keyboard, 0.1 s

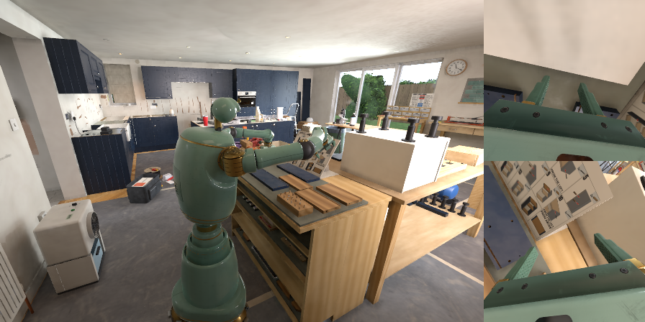R 532 354 1238, 48 64 60, 76 -64 7, 110. L 203 521 1552, 0 100 0, 91 0 42, 56. Base. Camera 1431, 0 32 95, 100 1 0

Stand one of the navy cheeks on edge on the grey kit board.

R> a5 f5 s1 k1 j2
